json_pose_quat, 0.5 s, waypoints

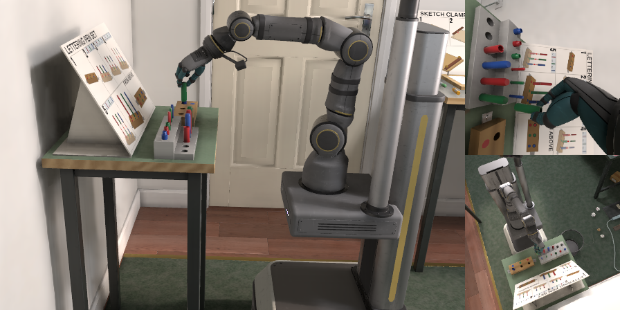R 476 51 141, 33 -46 -82, 83 56 2, 4, tips 13 27 104, 13 50 106, 5 37 55. Base. Camera 371 1404 472, -2 -93 -37, -100 1 4
{"arm": {"position": [0.476, 0.051, 0.141], "rotation": [0.268, 0.448, 0.842, -0.132], "gripper": 0.004, "thumb": [0.013, 0.027, 0.104], "index": [0.013, 0.050, 0.106], "middle": [0.005, 0.037, 0.055]}, "base": [0.000, 0.000, 0.000]}

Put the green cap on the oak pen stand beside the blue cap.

{"arm": {"position": [0.487, -0.075, 0.111], "rotation": [0.269, 0.448, 0.842, -0.133], "gripper": 0.000, "thumb": [0.013, 0.034, 0.102], "index": [0.014, 0.044, 0.103]}}
